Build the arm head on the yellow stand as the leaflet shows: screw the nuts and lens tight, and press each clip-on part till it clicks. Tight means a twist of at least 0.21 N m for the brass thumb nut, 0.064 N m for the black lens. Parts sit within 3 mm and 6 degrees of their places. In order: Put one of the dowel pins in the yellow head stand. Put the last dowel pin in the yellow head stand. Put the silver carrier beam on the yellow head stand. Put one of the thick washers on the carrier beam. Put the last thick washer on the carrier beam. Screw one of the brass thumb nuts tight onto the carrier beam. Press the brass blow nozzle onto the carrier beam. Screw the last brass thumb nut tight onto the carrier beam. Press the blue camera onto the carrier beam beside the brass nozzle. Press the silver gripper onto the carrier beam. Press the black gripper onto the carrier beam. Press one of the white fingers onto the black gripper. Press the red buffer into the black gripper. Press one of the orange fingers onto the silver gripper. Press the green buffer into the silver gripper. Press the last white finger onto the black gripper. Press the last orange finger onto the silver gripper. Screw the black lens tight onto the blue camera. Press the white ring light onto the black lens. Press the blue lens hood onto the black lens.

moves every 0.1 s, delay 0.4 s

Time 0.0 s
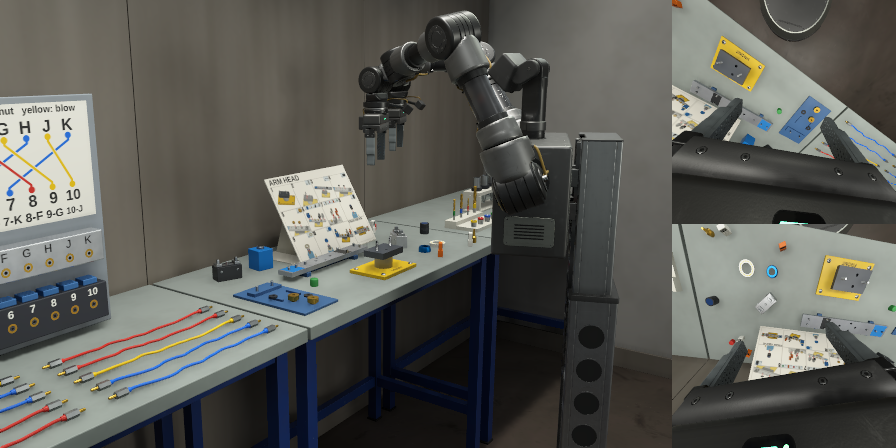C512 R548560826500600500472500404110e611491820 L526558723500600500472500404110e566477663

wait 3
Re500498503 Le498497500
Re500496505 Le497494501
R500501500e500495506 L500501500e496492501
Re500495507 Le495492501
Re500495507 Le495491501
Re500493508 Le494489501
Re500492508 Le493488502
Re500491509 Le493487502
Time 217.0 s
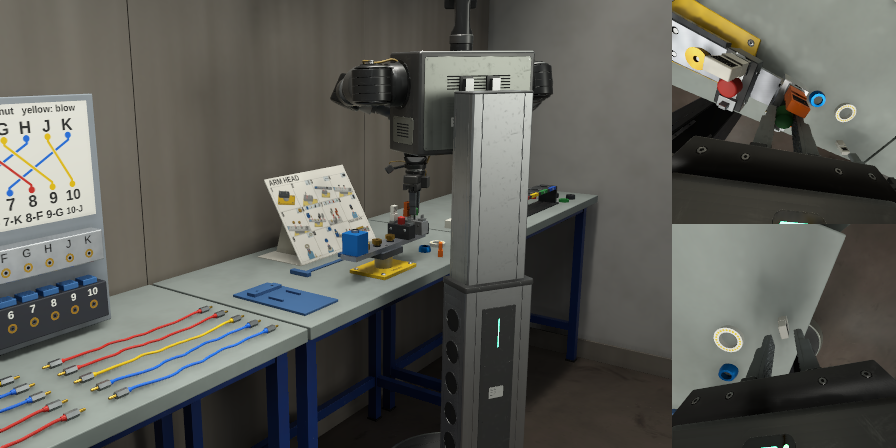C512 R615631841500600500599500485028e660525861 L561612804499600500539500592023e510515816

L500501500
L500500500
hold
hold
L500504500
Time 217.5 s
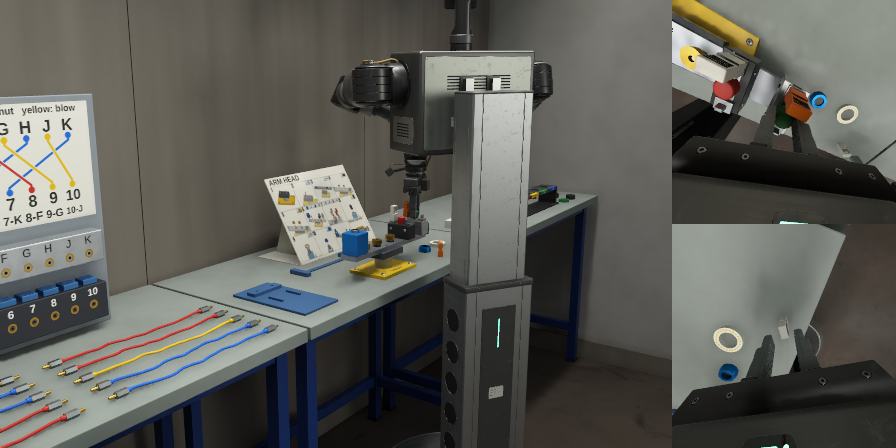C512 R615631841500600500599500485028e660525861 L562613804499600500539500592023e510516816

L500508500
L500510500
L500509500
L500509500
hold
L500504500
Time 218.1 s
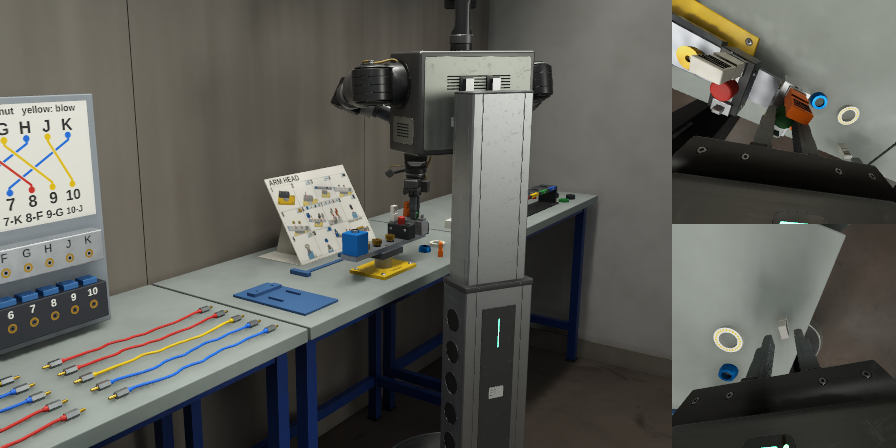C512 R615631841500600500599500485028e660525861 L561615804499600500539500592023e510517815

R500501501 L500500500
R499505500 L500499500
R499511499
R500519499
R500524500
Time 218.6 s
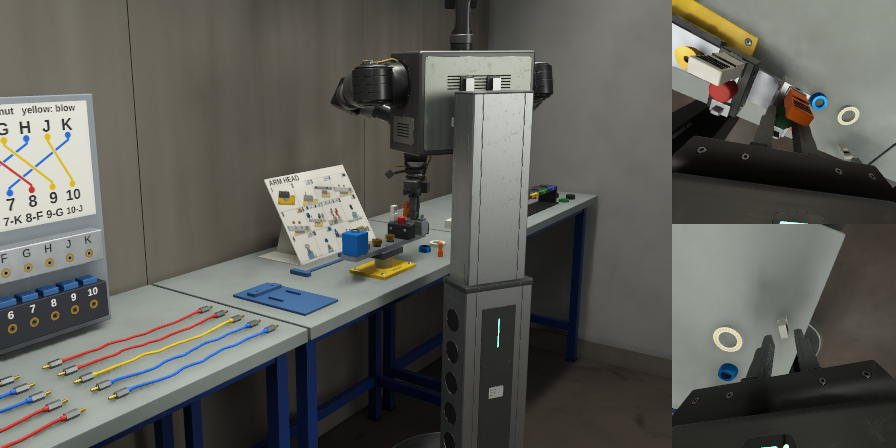C512 R615631841500600500599500485028e660525861 L561615804499600500539500592023e510517815

R500521500
R500514500
hold
hold
hold
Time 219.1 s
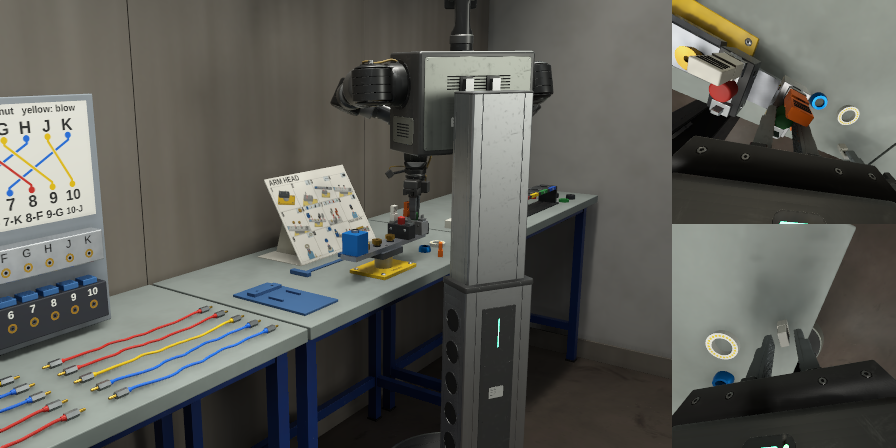C512 R615640841501600500599499485028e659532860 L561615804499600500539500592023e510517815

R500500500500500501471
R500501500
R500501499500500500500
hold
hold
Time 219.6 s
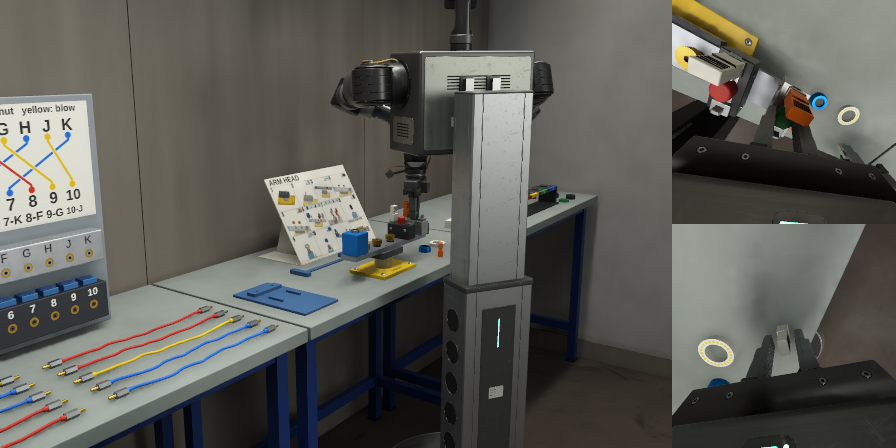C512 R615642841500600500599500485023e659533859 L561615804500600500539500592023e510517815

hold
hold
hold
L500500500500500500513
hold
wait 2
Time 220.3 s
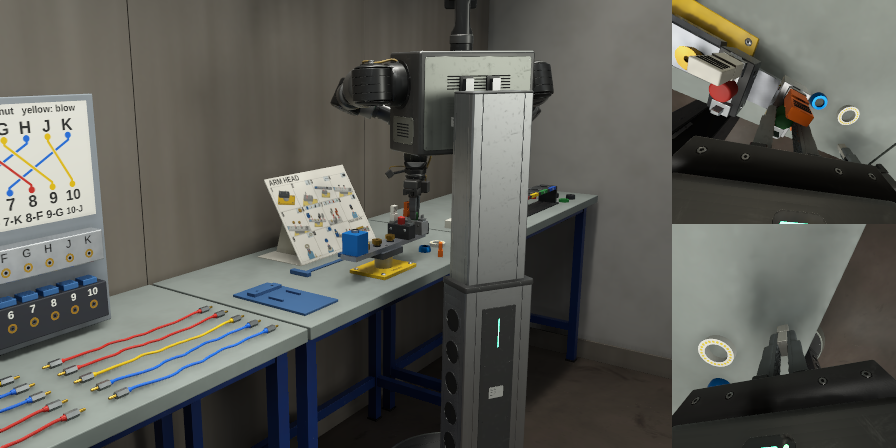C512 R615642841500600500599500485010e659533859 L561615804499600500539500592023e510517815

L500496499
L500488499
L499476500500501500500
L498461500500503500500
L493453498499509500500e492457499
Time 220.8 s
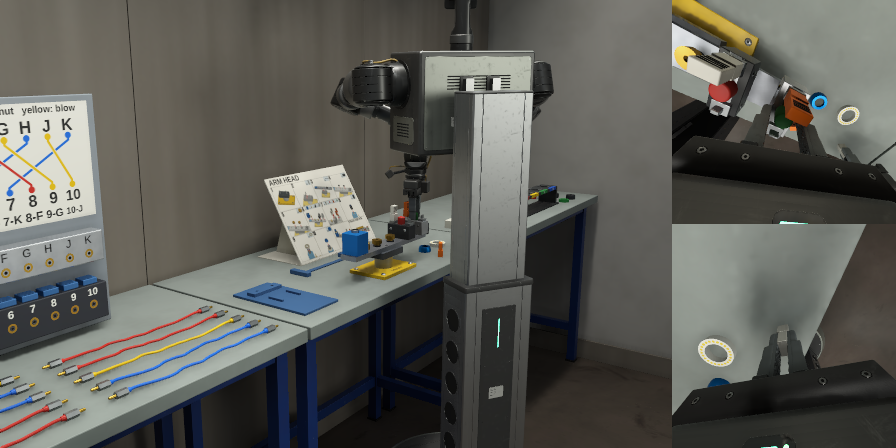C512 R615642841500600500599500485010e659533859 L562614804499600500539500592036e510517816

L486451497499517500500e484453496
L480457495500523500500
L477468494500527500500
L476479494499529500500
L475487495499530500500
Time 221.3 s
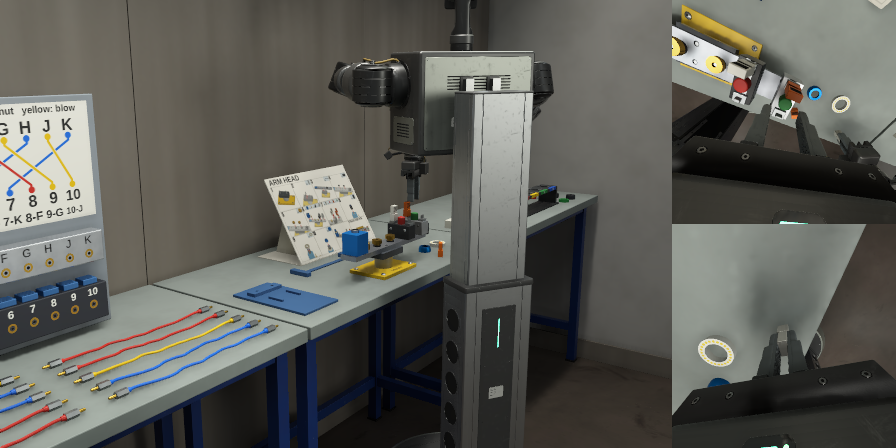C512 R615642841500600500599500485010e659533859 L558592804500600500555500584036e506499815

L475492495500530500503
L476495494500529500500
R500496500 L476498494500530500500
R499488500 L475500494500530500500e476498489
R494476495500501500500 L475502494500529500500
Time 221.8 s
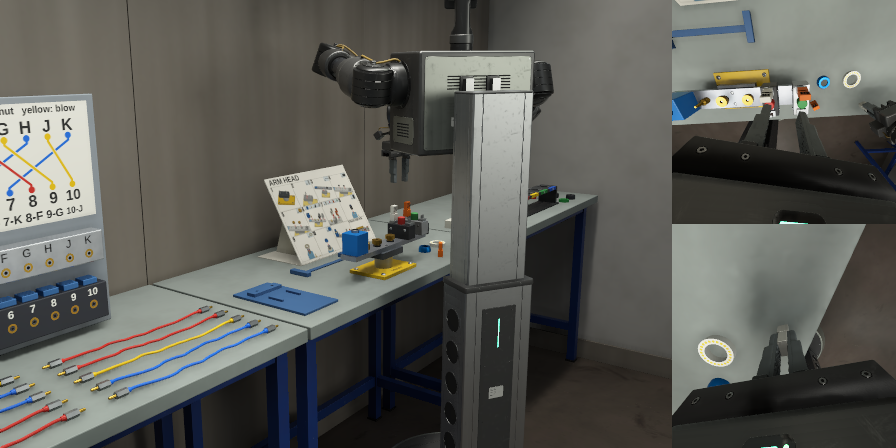C512 R615642841500600500599500485010e659533859 L546584801500600501587500549036e492489810

R487464487500503500500e486477508 L476503494500529500500
R479459479500505500500 L475504494500530501500e479498488
R472459473500507499500 L475505494500530501500e480493488
R467464469499508499500 L475506494500529500500e479497486
R465467467499508499500 L475506494499529500500
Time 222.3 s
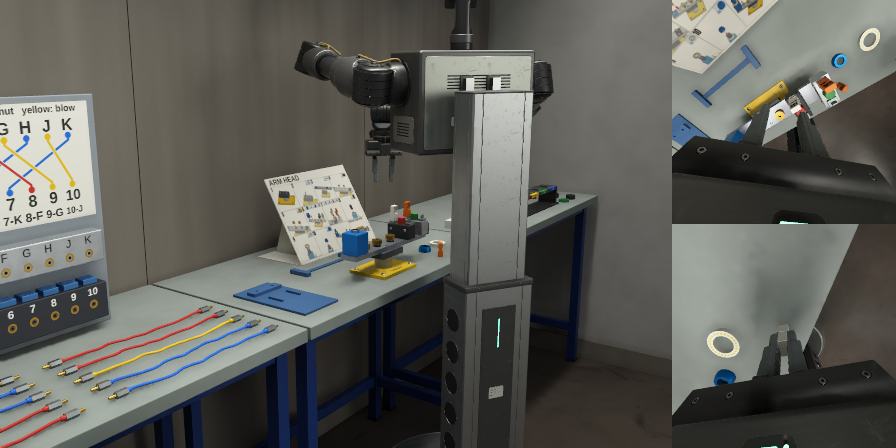C512 R612633838499600500598501483010e657527861 L533584798500600501600500497039e479489805

R464470465500509499500 L475506494500530500500
R462472464500509500500 L476507494500530500500
R461474463500510500500 L475507493500530500500
R462475463500510500500 L476506494500529500500
R462476463500510500500 L476506494500530500500
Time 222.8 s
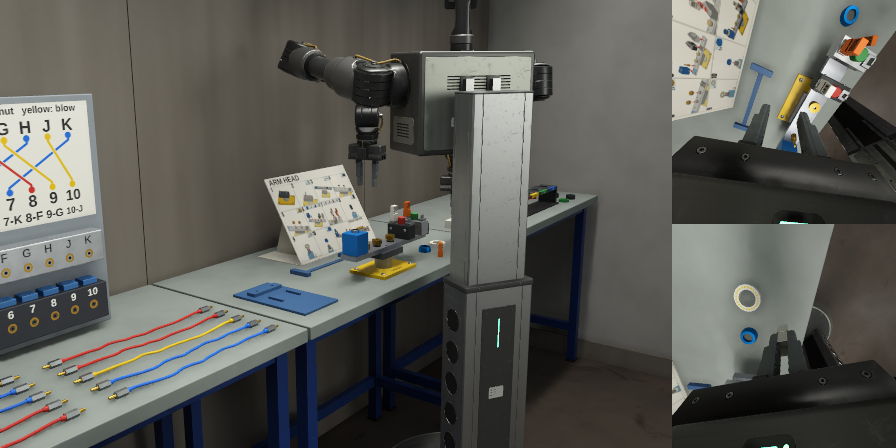C512 R593612821500600500594500467010e631517863 L519587795500600500581500441039e466489797

R462477463499509500500e439465471 L476506494500530500500e478506478
R461480462499510500500e442465467 L476506494500530500500e479505477
R461483462500510500500 L476506494500529500500e481507477
R462491463500510500500 L476507494500529500500e480509475
R465503467500508500500 L477506495500528500500e481506475
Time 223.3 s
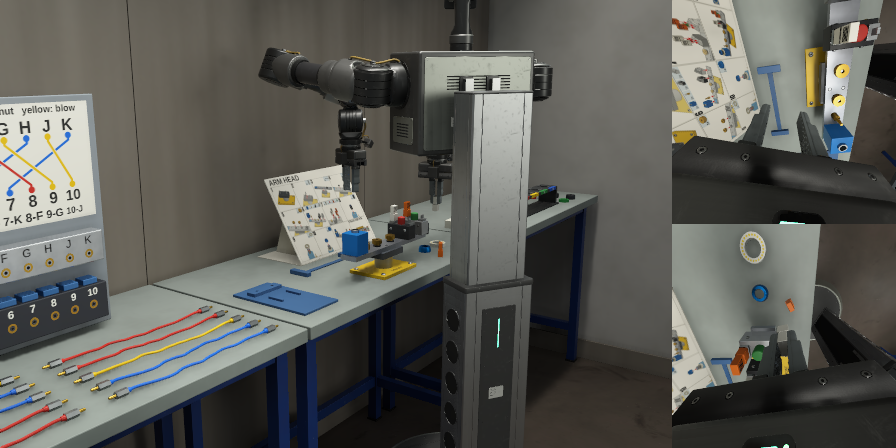C512 R573599801500600500587500451010e597505853 L506590792500600500538500408039e453494786

R475513475499506501500 L481505496500523500500
R487517487e489521490 L487503498500517500500
R496514497500501501500e498521498 L494502499500510501500
R501508501
hold
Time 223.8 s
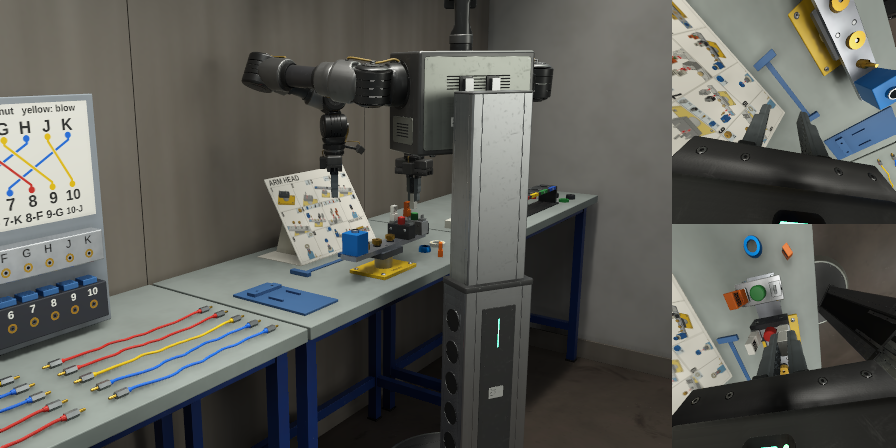C512 R556600785500600500579500439010e576503836 L494594789501600500492500400039e443498773

hold
hold
hold
R500503499
R500506500
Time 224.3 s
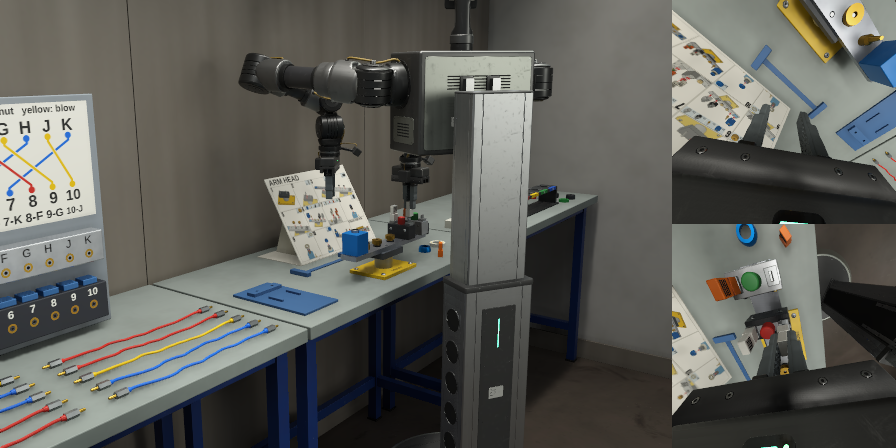C512 R555603785500600500579500439010e575508836 L493594789500600500486500401039e442498772

R500506500
R500504500
R500503499
R500503499
R500502499
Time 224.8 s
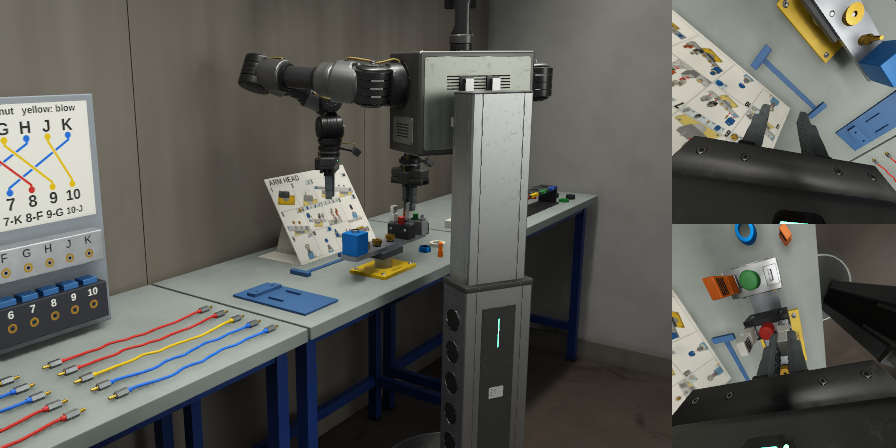C512 R555605785500600500579500439010e575510835 L493594789500600500486500401039e442498772

R500501499499501500500
hold
hold
R500505499
R500510499
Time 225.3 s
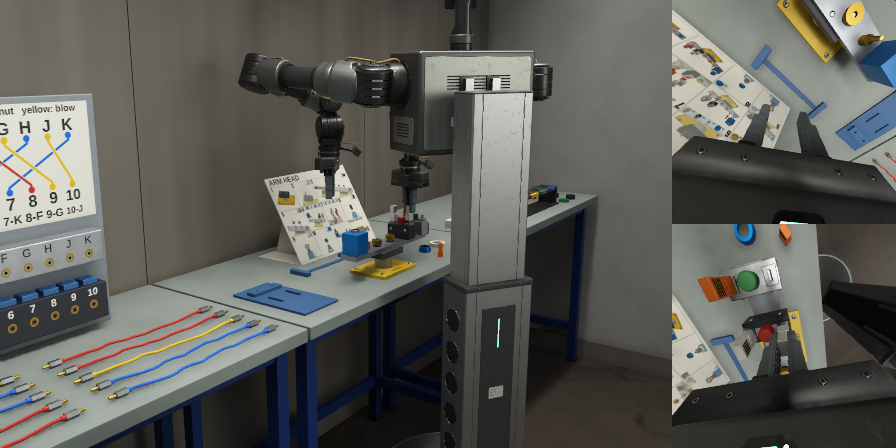C512 R555606785500600500579500438010e575511835 L493594789500600500486500401039e442498772

R500512499
R500510499
R500511499
R500510499 L499500500
R500505499
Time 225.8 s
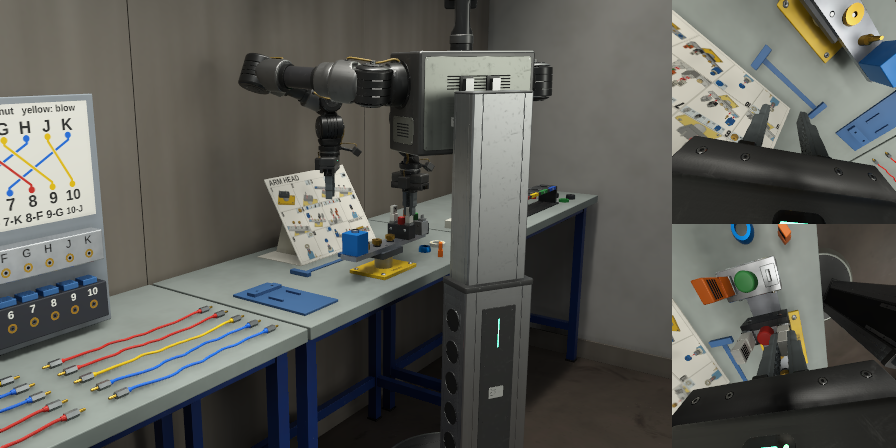C512 R555608785500600500578500438010e575513835 L493594789500600500486500401039e442498772

R500500499
R500499499
hold
hold
hold
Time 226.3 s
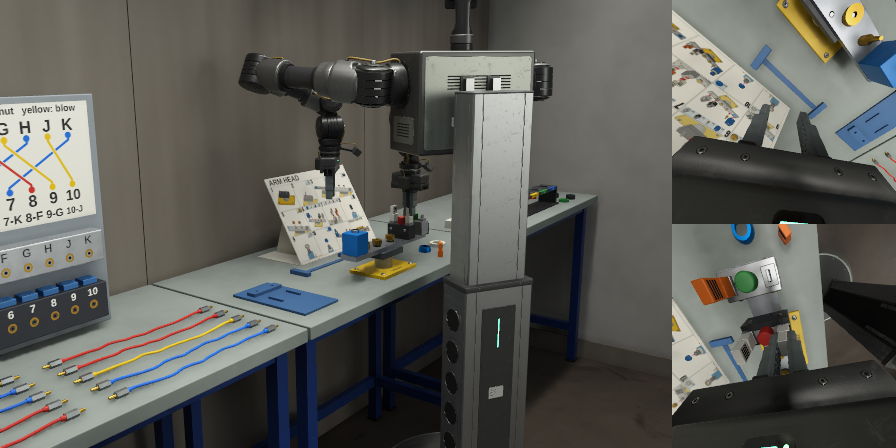C512 R555608785500600500579500438010e575513835 L493594789500600500486500401039e442498772

hold
hold
hold
R500499499500500500513
hold
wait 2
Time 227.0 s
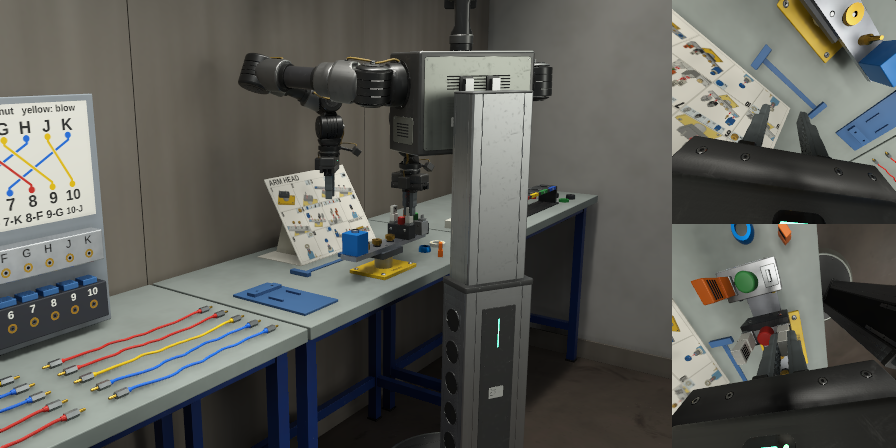C512 R555608785500600500578500438010e575513835 L493594789500600500486500401039e442498772

R500496500
R500489500
R502480503500499500500
R504471507500497500500
R509471518500493500500
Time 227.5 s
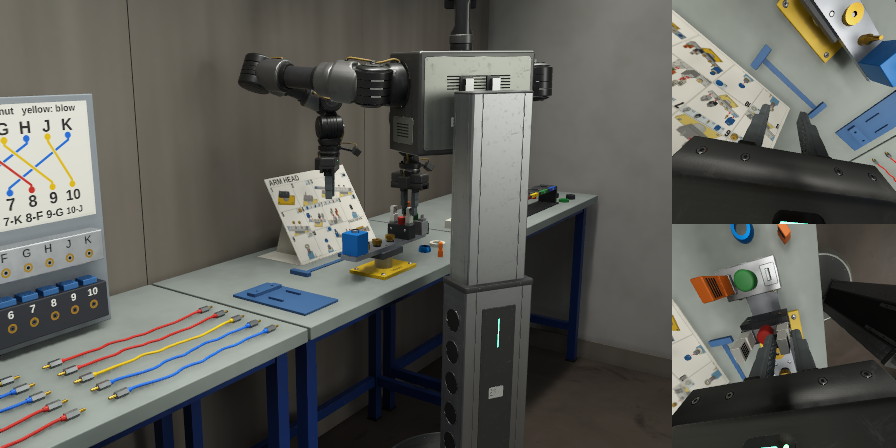C512 R555607784500600500578500438023e575512835 L493594789500600500486500401039e442498772

R517481533500488500500
R522493545500484500500 L505499501
R525502550500482500500e545493532 L513499503
R525507551500481500527 L526498506
R525509550500481500500 L541496509
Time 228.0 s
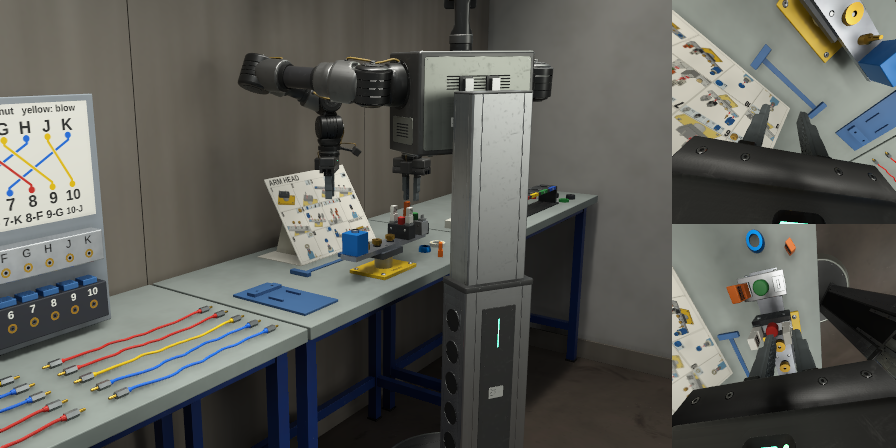C512 R559595791500600500584500446023e582502842 L493594789500600500486500401039e442498772

R525510549500481500500 L552495511
R525510548500482500500 L557495511e552495552
R525510549500482500500 L558495511e555495547
R524510549500481500500 L557495511e558494541
R523511548501481500500 L557496511e559496535
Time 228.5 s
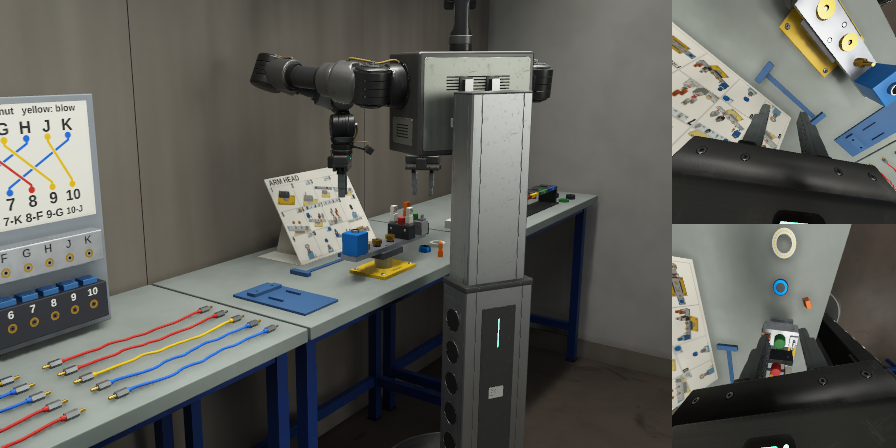C512 R571598818500600500597500477050e608501858 L509593792500600500486500401039e455498788

R522510547501482500500 L556496511e558495529
R524511548501482500500 L557498510
R524510549500481500500 L557502511
R524511549500481500500 L557508511
R524510550501481500500 L555515511
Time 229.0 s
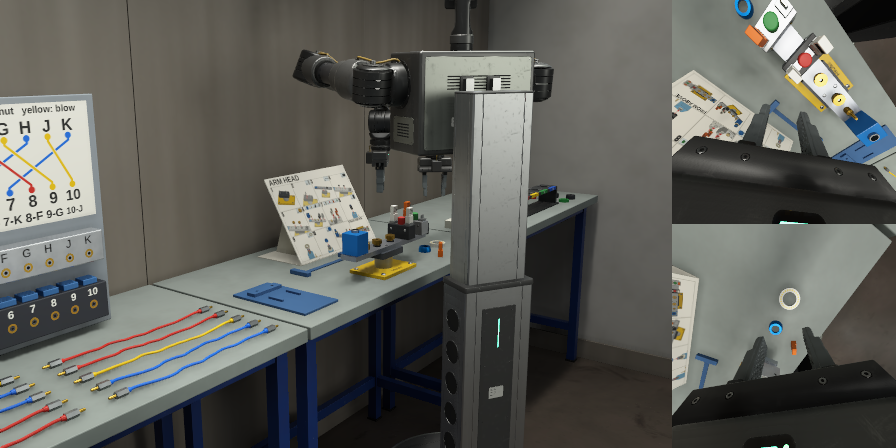C512 R585604846500600500599500514050e632502864 L542590798500600500486500401039e486495809

R523511548501482500500e523508501 L551523510
R521512545500483500500 L545532509
R517513535500486500500 L537540508
R511513523501491500500 L529548506
R505511510501495500500 L520553504e517550495
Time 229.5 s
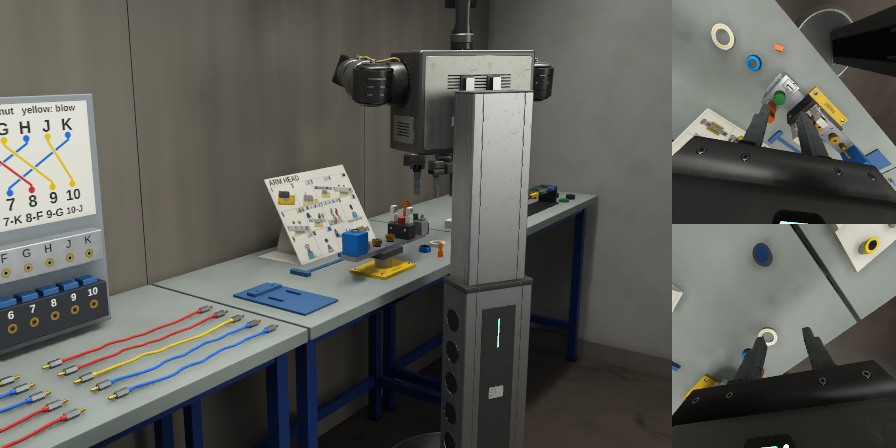C512 R597610869500600500590500543050e646504865 L569596803500600499486499401039e516502817

R500505503 L512555502e508553492
L505547501e501549490
L501533500e498537491
L499519500
L498508500
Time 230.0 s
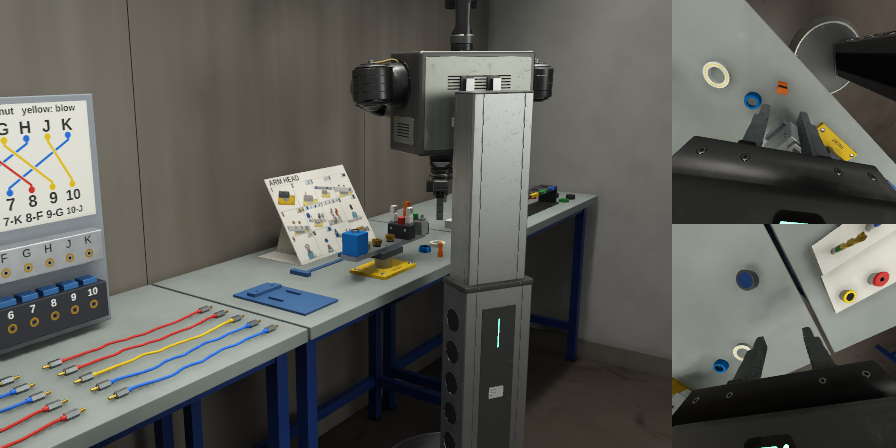C512 R602615880500600500583500556050e648508864 L584624806500600499486499401039e530524815

L499502500
hold
hold
L500507501
L500516503500501499500e498517494
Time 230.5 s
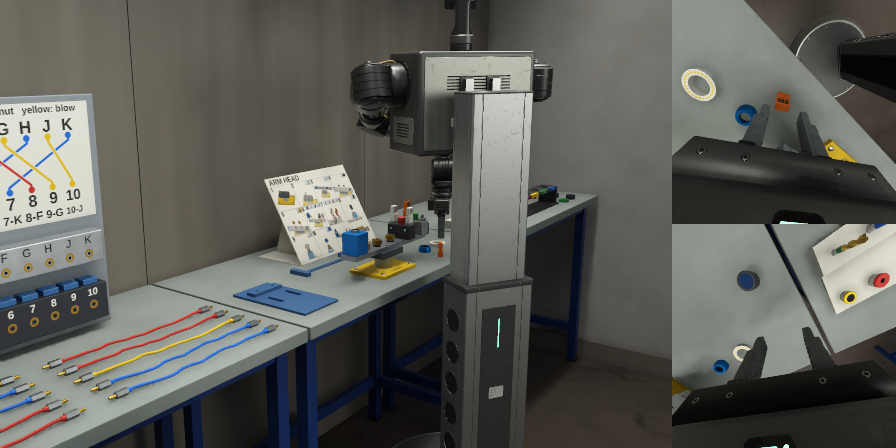C512 R602615880500600500583500556050e648508864 L584631806500600500486500401039e530535812

L500527502e497528490
L500534501e498534486
R500500500 L500528500e500528488
L500517499e500519491
L500507499e500509496
L500502499e500504498
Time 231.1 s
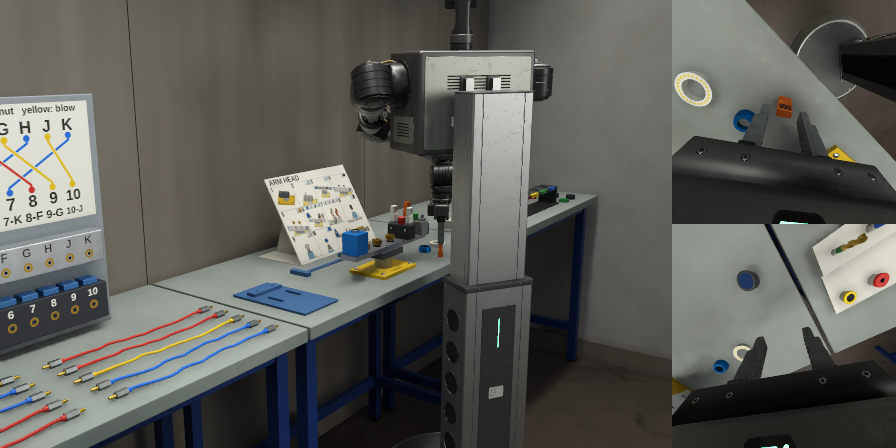C512 R602615880500600500583500556050e648508864 L584641807501600500485500401039e529544809

hold
L499500501500500500461
hold
L500500500
hold
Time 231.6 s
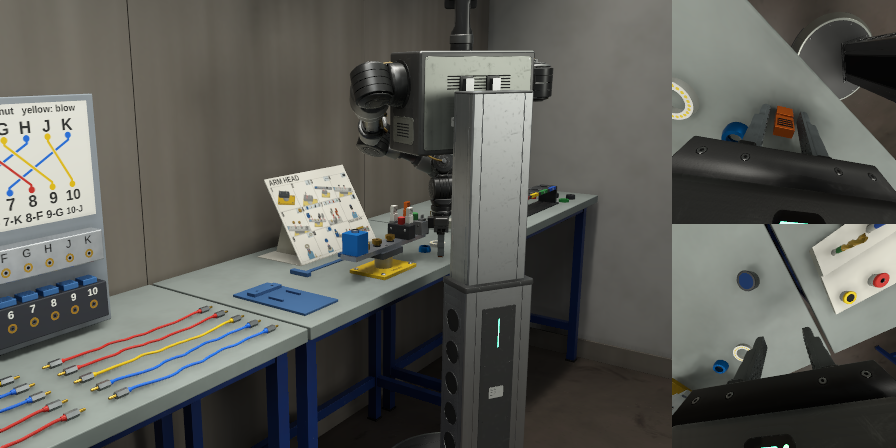C512 R602615880500600500583500556050e648508864 L584646807501600500485500401039e529550806

hold
hold
L500492500
L500482500
L499467500
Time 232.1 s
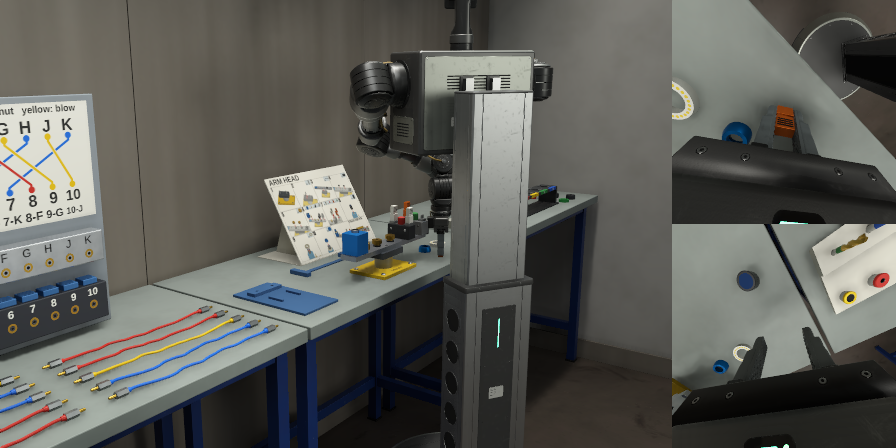C512 R602615880500600500583500556050e648508864 L584646807501600500485500401021e529550806

L498455499500501500500
L497447499500502501500e499453518
L496444498500504501500e503440519
L494444496499506501500e500440515
L491446494499509500500e496441510
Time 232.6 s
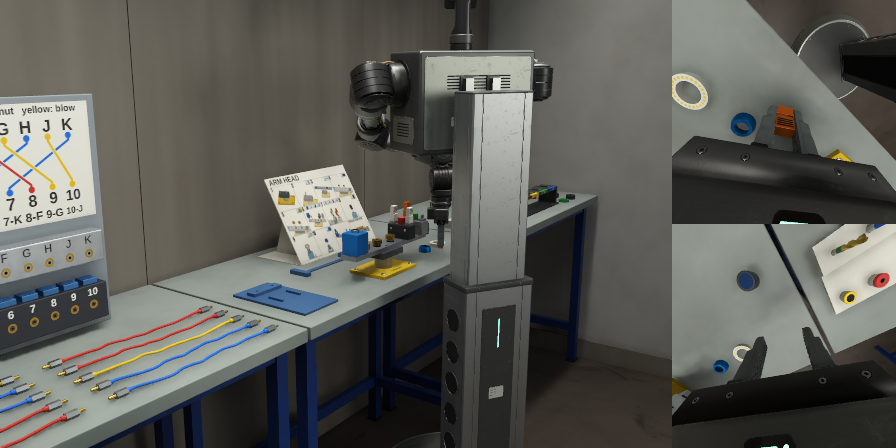C512 R602615880500600500583500556050e648508864 L583630807501600500484500401021e527542810

L484455492499515500500e489450506
L477470489499520500500e483465503
L471487488499524500500e478483501
L470502487499525500500
L479510491500519500500
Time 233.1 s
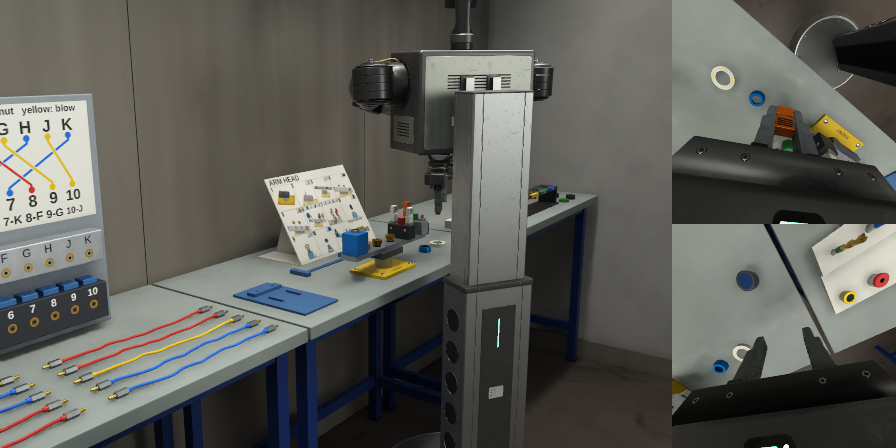C512 R603615880500600500583500556050e648508864 L579605805500600501470501405021e525513817

L488513494500511500500
L496509498
hold
hold
hold
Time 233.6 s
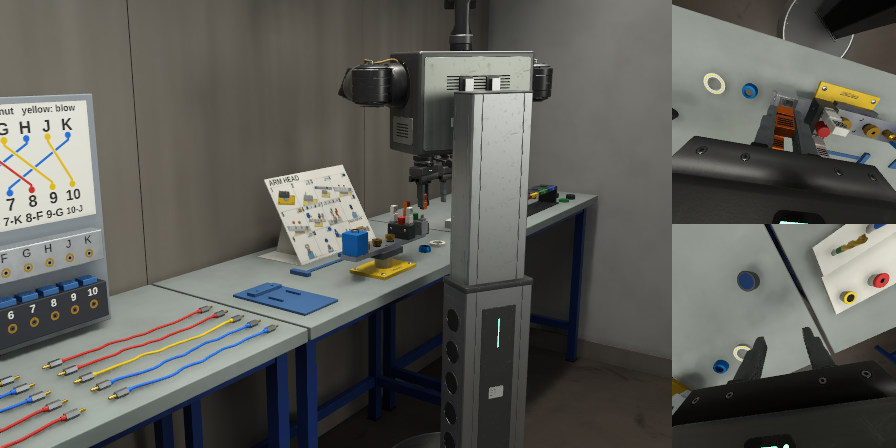C512 R602615880500600500583500556050e648508864 L567605800501600500439501421021e515510817

L500503499
L500506499
L501506500
L501504500
L500503500
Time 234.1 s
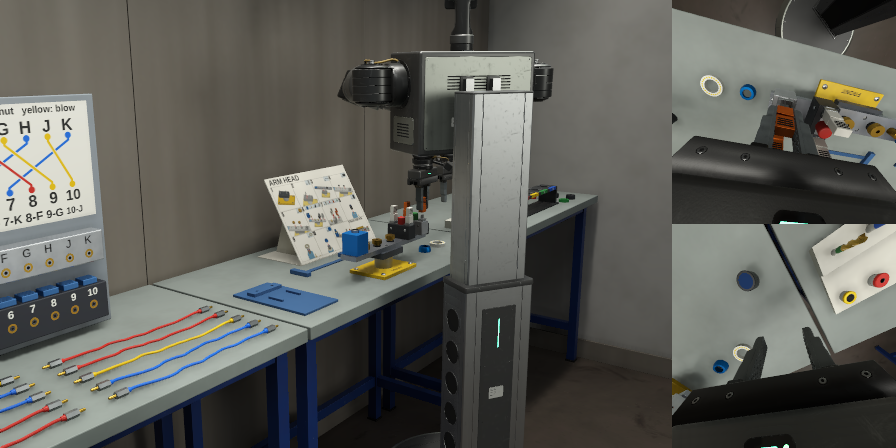C512 R602615880500600500583500556050e648508864 L567607800501600500439500421021e515512817

L499503500
hold
L500501500
hold
hold
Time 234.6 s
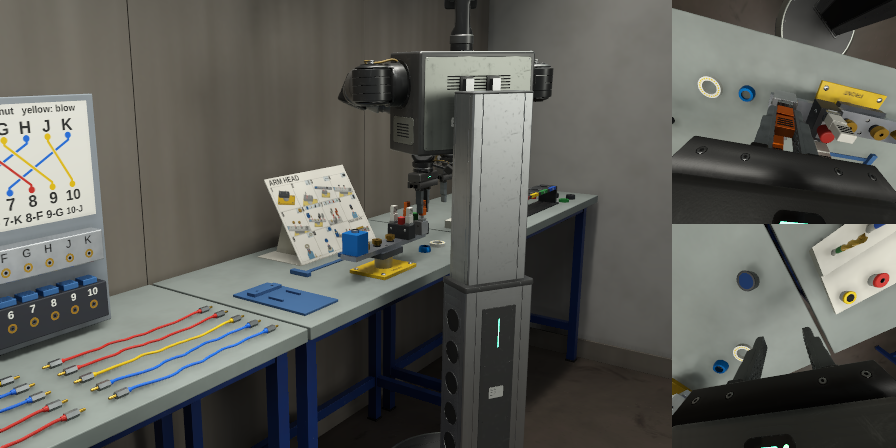C512 R602615880500600500583500556050e648508864 L567609800501600500439500421021e515514816

L500505500
L500510500
L499511500
L499510500
L500511500
L500510500
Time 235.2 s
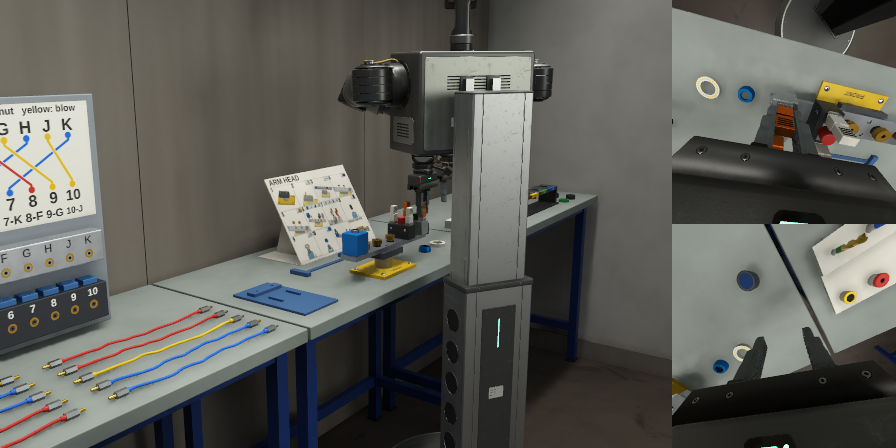C512 R602615880500600500583500556050e648508864 L567611800501600500439500421021e515516816

L500505500
L500500500
L500499500
hold
hold
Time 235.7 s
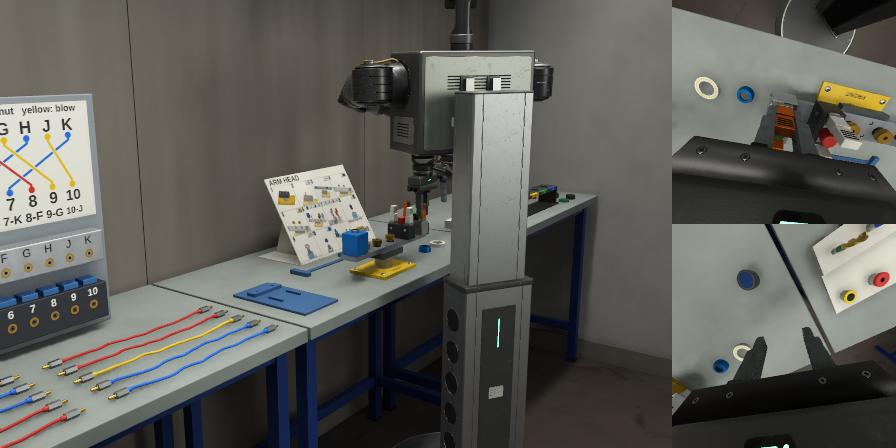C512 R602615880500600500583500556050e648508864 L567611800501600500439500421021e515516816

hold
hold
hold
hold
L500499500500500500513
hold
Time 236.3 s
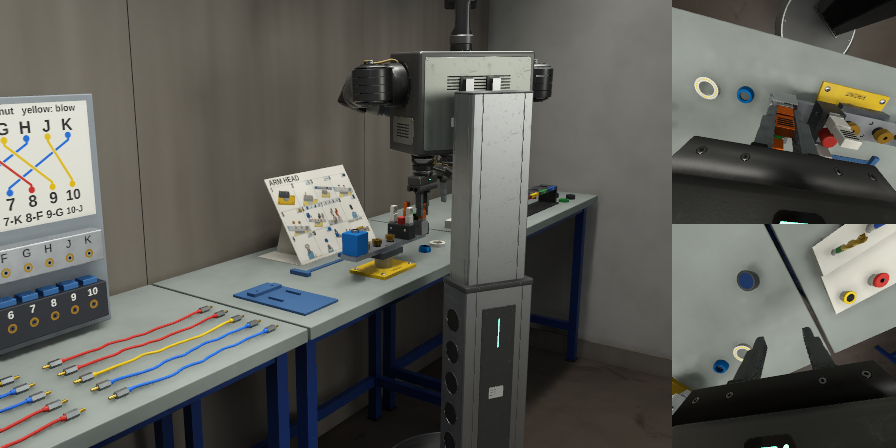C512 R602615880500600500583500556050e648508864 L567611800501600500439500421021e515516816

hold
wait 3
R497502501 L500496500
R491506503 L500489500
R480512508 L498477499
R468519514 L496465499
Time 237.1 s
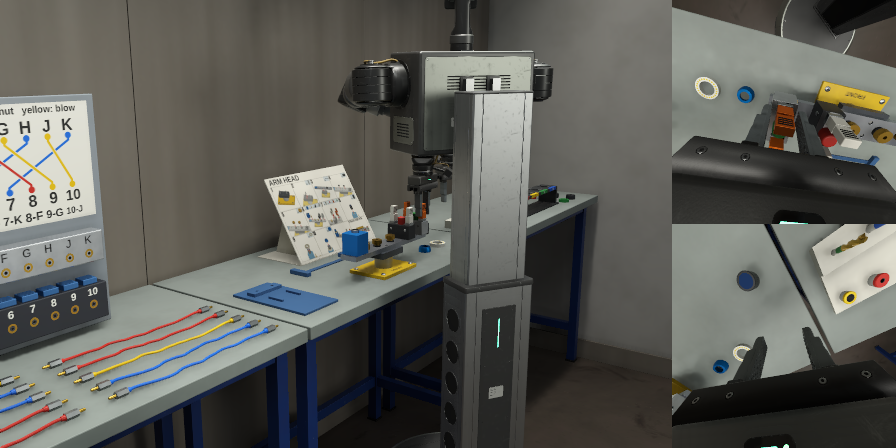C512 R602615880500600500583500556050e648508864 L567611800501600500439500421034e515515816

R461525516 L486463499500499500500
R459529516 L470468498500497500500e474461495
R467527513 L455475496500495500500e462461490
R479522508 L447480495499494500500e451470485
R492514504 L445485494499493500540
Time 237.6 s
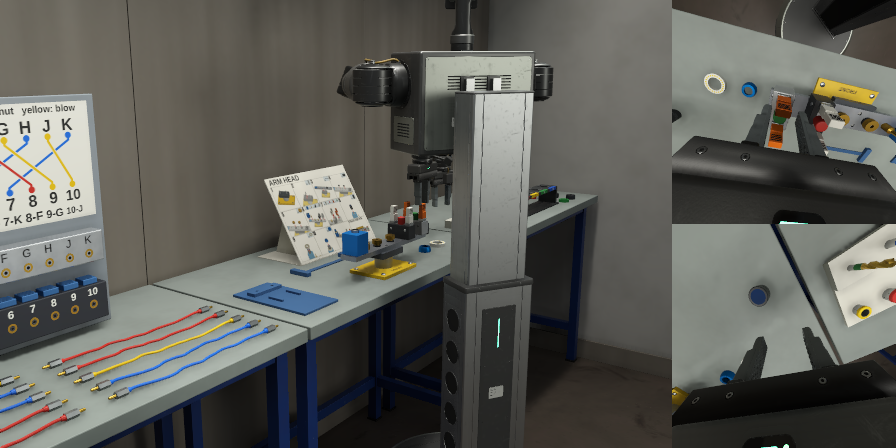C512 R591623885500600499583500556050e633516864 L565598800501600500439501421034e512504816

L446487494499493500540
R500501500 L446487494500494501540
L445487495500494501540
L445488495500494500540e443487460
L444488495499493500533
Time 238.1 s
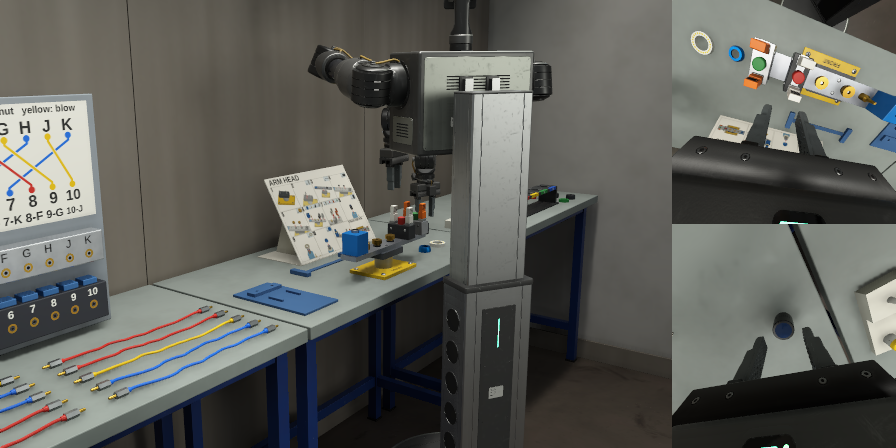C512 R581633889501600500583500556050e620525860 L536587797501600500449500414056e486490808

L445488494499493501500
L446487495500494501500
L446487495500494500500
L448488495500494500500e464494445
L456490495500495501500
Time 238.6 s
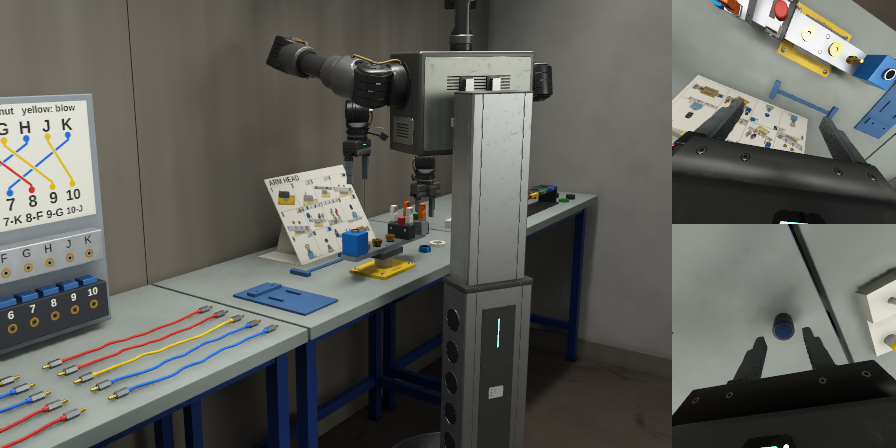C512 R581633889500600500583500556050e620525860 L510581795501600500458500409110e456484787

L469493498500496501500
L484496499
L494498501
hold
L501500500
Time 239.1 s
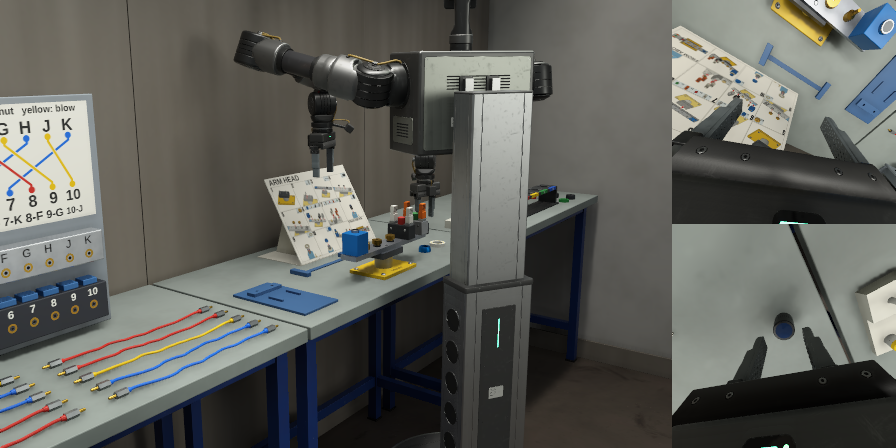C512 R581633889500600500583500556050e620525860 L485575793501600500467500405110e439482762

hold
R499503500
R499510500
R499519500e495521493
R500527501
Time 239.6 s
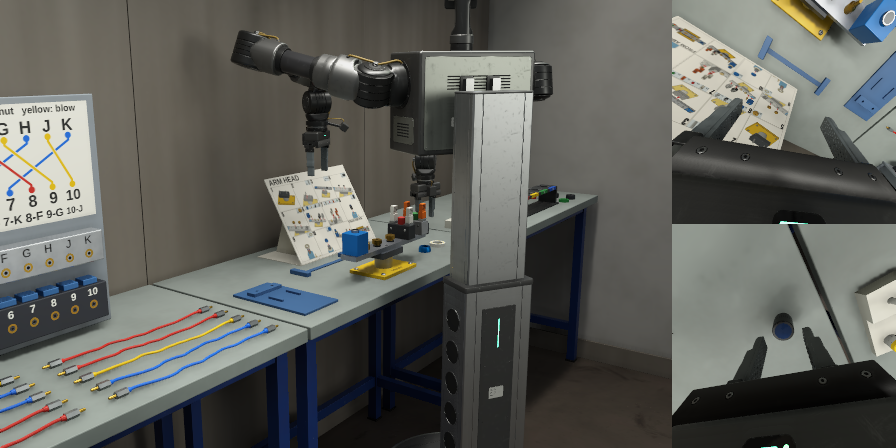C512 R581633889500600500583500556050e620525860 L484575793500600500467500405110e439482760

R501527500
R500519500
R500510500
R500504500
hold
